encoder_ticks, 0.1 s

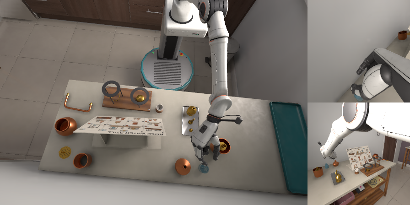R joints -11 65 56 95 -28 -1, 1012 115 178, 72 36 -59, 45 -89 0, 20, tips 21 37 176, 22 96 178, 9 61 105, -14 57 94, -30 56 85. Torso joints 569. Base. Camera 1019 -199 940, -36 3 -93, -3 100 5
1923,2791,2691,3129,1733,2038,20,21,37,176,22,96,178,9,61,105,-14,57,94,-30,56,85,569,0,0,2048

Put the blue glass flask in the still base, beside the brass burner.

1923,2787,2692,3136,1733,2030,21,21,37,176,22,96,178,9,61,106,-14,57,94,-30,56,85,547,0,0,2048
